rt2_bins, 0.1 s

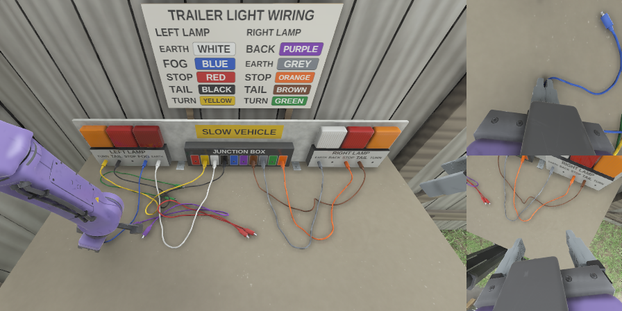R 377 -407 302, 32 21 -93, 55 -84 0, 80. L 360 399 20, 5 50 -87, 100 -9 1, 5. Base. Head 0 46. Camera 131 -1 621, 69 1 -72, 1 -100 0

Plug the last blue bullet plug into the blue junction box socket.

0 128 128 128 128 128 128 38 128 128 128 128 128 128 209 128 128 128 128 128
